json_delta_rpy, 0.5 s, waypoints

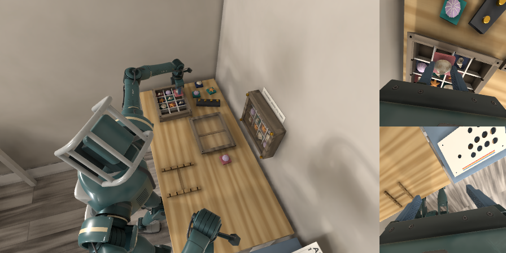R 358 -213 321, 0 0 -100, 0 -100 0, 110. L 201 750 98, -3 8 -100, 35 -93 -8, 39. Base. Camera 318 -407 1180, -2 62 -78, 100 4 0

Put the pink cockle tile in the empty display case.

{"right": {"position": {"x": -0.2, "y": -0.2, "z": 0.2}}, "left": {"position": {"x": -0.6, "y": 6.5, "z": -5.9}, "rotation": {"roll": 0.6, "pitch": 0.2, "yaw": -2.7}, "grip": 0.28}, "base": {"forward": -0.3, "left": 0.3, "turn_left": 0.0}}
